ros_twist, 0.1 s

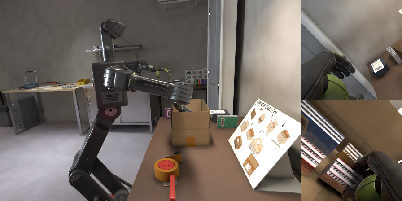R 462 -103 94, -6 -1 -100, 96 -26 -6, 30, tips 15 25 124, 21 71 125, 3 70 125, -13 68 122, -27 67 109. L 449 302 350, 44 -17 -88, -82 33 -47, 47, tips 15 -16 124, 21 -77 126, 4 -78 125, -12 -78 121, -27 -80 109. Base. Camera 28 -1086 528, 20 95 -23, 97 -22 -7

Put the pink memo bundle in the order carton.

right_twist: {linear: {x: 0.023, y: -0.024, z: -0.046}, angular: {x: 0.00, y: 0.00, z: 0.00}}
right_gripper: {position: 0.016}
right_thumb: {thumb_x: 0.000, thumb_y: 0.000, thumb_z: 0.000}
right_index: {index_x: 0.000, index_y: 0.000, index_z: 0.000}
right_middle: {middle_x: 0.000, middle_y: 0.000, middle_z: 0.000}
right_ring: {ring_x: 0.000, ring_y: 0.000, ring_z: 0.000}
right_little: {little_x: 0.000, little_y: 0.000, little_z: 0.000}
left_twist: {linear: {x: 0.000, y: 0.000, z: 0.000}, angular: {x: 0.00, y: 0.00, z: 0.00}}
left_gripper: {position: 0.047}
left_thumb: {thumb_x: 0.000, thumb_y: 0.000, thumb_z: 0.000}
left_index: {index_x: 0.000, index_y: 0.000, index_z: 0.000}
left_middle: {middle_x: 0.000, middle_y: 0.000, middle_z: 0.000}
left_ring: {ring_x: 0.000, ring_y: 0.000, ring_z: 0.000}
left_little: {little_x: 0.000, little_y: 0.000, little_z: 0.000}
cmd_vel: {linear: {x: 0.000, y: 0.000}, angular: {z: 0.00}}
